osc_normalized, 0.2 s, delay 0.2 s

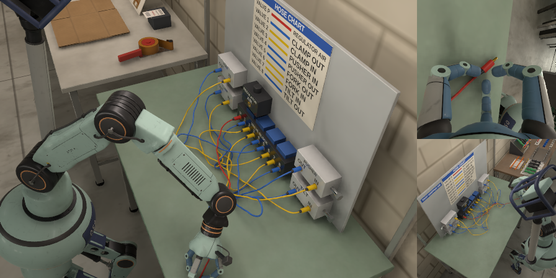R 417 -274 26, -28 -52 -81, -95 4 30, 22, tips 0 -20 133, 16 10 132, -17 9 132. Base. Camera 447 -811 1105, 1 72 -70, 100 -2 0

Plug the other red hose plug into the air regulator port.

[-0.003, -0.011, -0.026, 0.000, 0.000, 0.000, 0.68, 0.000, 0.000, 0.000, 0.000, 0.000, 0.000, 0.000, 0.000, 0.000, 0.000, 0.000, 0.000]
